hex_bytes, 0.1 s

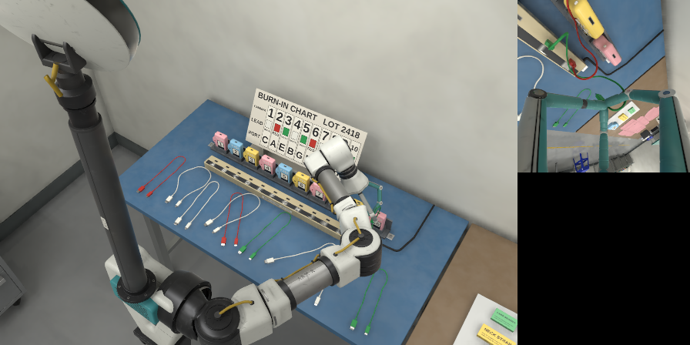R 318 1371 977, 46 84 -27, 82 -52 -23, 0, tips 0 0 165, 8 4 168, -7 4 168. Base. Camera 2300, -3 75 66, 100 4 0

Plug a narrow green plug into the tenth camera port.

8728088067A47D38B9FFF800800800800800800800800800800800800
